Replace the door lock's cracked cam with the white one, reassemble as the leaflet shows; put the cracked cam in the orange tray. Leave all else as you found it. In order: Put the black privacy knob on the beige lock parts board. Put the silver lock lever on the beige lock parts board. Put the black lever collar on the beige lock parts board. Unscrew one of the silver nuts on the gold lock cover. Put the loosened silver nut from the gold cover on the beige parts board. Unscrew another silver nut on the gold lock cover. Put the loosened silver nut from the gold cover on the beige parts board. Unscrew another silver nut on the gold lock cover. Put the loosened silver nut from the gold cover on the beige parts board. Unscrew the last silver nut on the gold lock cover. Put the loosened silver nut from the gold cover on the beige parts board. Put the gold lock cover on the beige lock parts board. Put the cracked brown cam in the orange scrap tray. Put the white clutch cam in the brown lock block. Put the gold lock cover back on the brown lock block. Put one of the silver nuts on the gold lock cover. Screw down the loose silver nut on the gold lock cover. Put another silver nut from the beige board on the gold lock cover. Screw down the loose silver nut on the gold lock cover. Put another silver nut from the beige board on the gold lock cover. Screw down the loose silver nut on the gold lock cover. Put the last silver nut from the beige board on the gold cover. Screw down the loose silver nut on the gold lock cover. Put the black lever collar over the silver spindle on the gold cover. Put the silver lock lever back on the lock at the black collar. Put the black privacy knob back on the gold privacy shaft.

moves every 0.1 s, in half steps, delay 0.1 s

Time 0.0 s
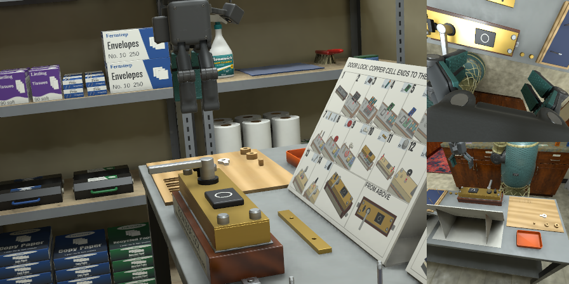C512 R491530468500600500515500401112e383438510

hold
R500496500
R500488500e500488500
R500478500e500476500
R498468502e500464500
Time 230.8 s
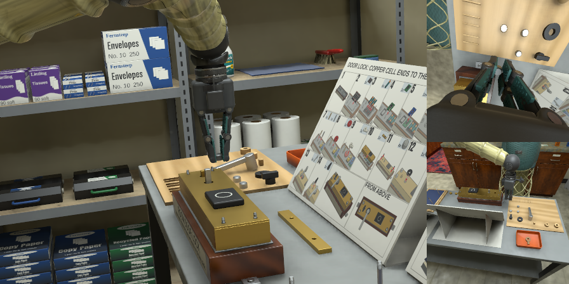C512 R497564548501600500598499520014e476479433

R514460413498448500500e464494417
R516466410498446500500e462502417
R515472408500444500500e458506418
R515476406500444500500e454506418
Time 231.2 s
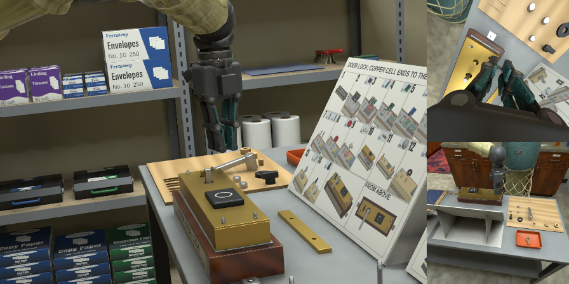C512 R500556526501600501579499561014e467479415

R513478405498444500500e452508421
R515480406498444500500e453512427
R515484406498442500500e452514429
R515488406500442500500e448516430
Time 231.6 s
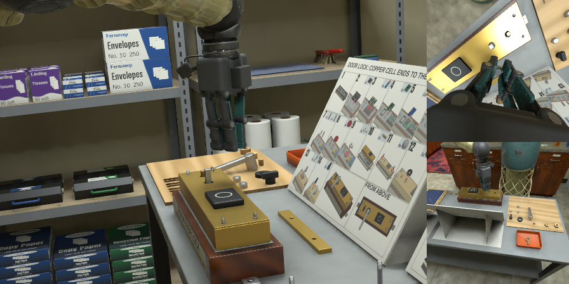C512 R503552506501600500547499588014e456481398

R515492404500442500500e446518434
R515494404498442500500e447518438
R515498404498442498500e448518444
R515504406500444498500e446522444
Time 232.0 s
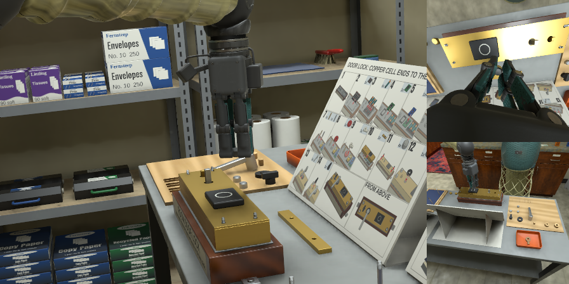C512 R506551487501600500510500599014e444485384

R515510406500444500500e447526448
R513518409498444500500e450526454
R513532417498448500500e455528459
R511542429498456500500
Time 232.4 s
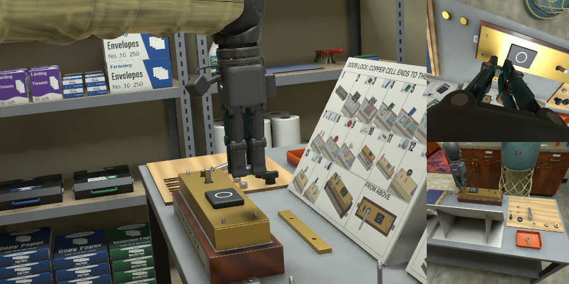C512 R509556467500600500470500595014e433491374

R507540456500472500500
R503532481500488498500
R500518498
hold
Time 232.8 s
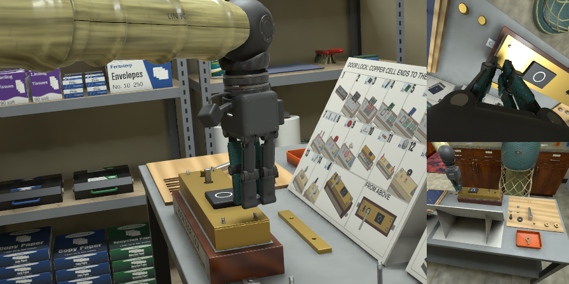C512 R510563461501600500458500591014e430494371

hold
R500498500
R500500500500500500490
R500504502
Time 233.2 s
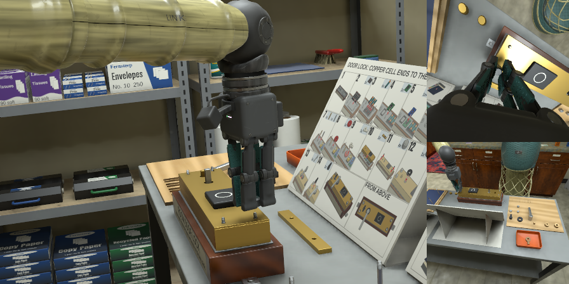C512 R510563461501600500458500591013e430494371

R501508504498500500500
R500510502
R500510502
R498510500
